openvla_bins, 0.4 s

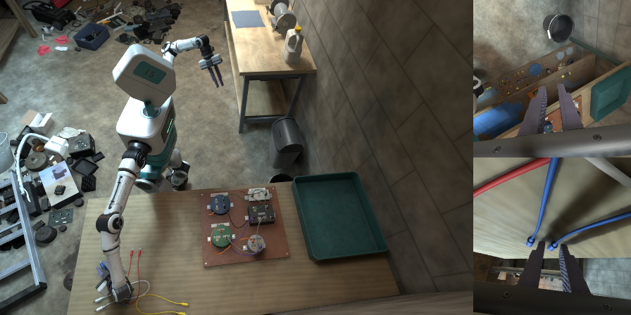R -671 542 1259, -69 -13 71, -58 68 -45, 26. L -103 -444 1534, 34 80 50, 93 -22 -28, 20. Base. Camera 1411, 6 -51 -86

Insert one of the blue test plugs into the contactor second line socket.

128 128 128 127 128 128 0 128 128 128 128 128 128 40 128 128 128
